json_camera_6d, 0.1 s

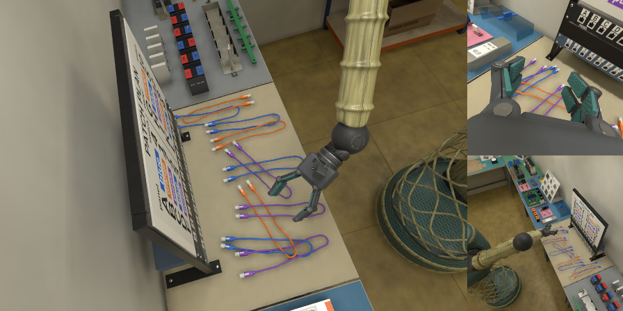R 138 127 794, -62 75 24, -62 -65 43, 81. Base. Camera 1757, -12 -46 -88
{"arm": {"position": [0.138, 0.127, 0.794], "rotation": [-0.481, -0.112, -0.870, -0.623, -0.654, 0.428], "gripper": 0.081}, "base": [0.000, 0.000, 0.000]}

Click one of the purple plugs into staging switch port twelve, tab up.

{"arm": {"position": [0.112, 0.128, 0.822], "rotation": [-0.500, -0.193, -0.844, -0.480, -0.750, 0.456], "gripper": 0.053}, "base": [0.000, 0.000, 0.001]}
